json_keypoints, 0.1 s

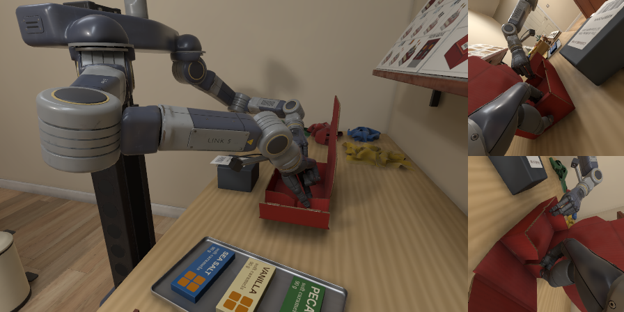R 533 -133 60, 45 0 -89, -1 100 0, 0, tips 14 40 124, 23 52 126, 6 53 124, -10 43 56, -22 42 51. L 487 100 41, 20 -28 -94, 3 96 -28, 5, tips 15 -35 124, 23 -55 124, 6 -56 124, -11 -45 58, -22 -42 51. Base. Camera 525 -714 378, -27 90 -34, 96 28 -1
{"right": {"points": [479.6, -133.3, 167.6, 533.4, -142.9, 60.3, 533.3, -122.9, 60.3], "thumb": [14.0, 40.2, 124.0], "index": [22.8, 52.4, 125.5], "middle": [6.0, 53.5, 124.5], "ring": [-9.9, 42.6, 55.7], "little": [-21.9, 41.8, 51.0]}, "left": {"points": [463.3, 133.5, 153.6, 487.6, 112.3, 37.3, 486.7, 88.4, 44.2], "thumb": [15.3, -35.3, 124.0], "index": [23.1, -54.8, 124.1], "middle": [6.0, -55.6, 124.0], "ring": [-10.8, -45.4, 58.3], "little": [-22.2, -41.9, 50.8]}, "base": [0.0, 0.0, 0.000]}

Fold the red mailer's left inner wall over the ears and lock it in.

{"right": {"points": [480.7, -133.3, 165.6, 533.6, -143.0, 57.8, 533.5, -123.0, 57.8], "thumb": [22.9, 60.2, 116.0], "index": [20.3, 39.6, 120.0], "middle": [5.4, 47.6, 121.8], "ring": [-10.0, 42.9, 55.5], "little": [-21.5, 41.9, 51.1]}, "left": {"points": [466.0, 133.2, 136.2, 486.6, 109.8, 19.9, 486.1, 90.5, 25.4], "thumb": [17.4, -57.1, 115.7], "index": [21.4, -48.3, 121.8], "middle": [5.7, -48.5, 120.0], "ring": [-10.7, -43.2, 57.0], "little": [-21.7, -41.5, 51.4]}}
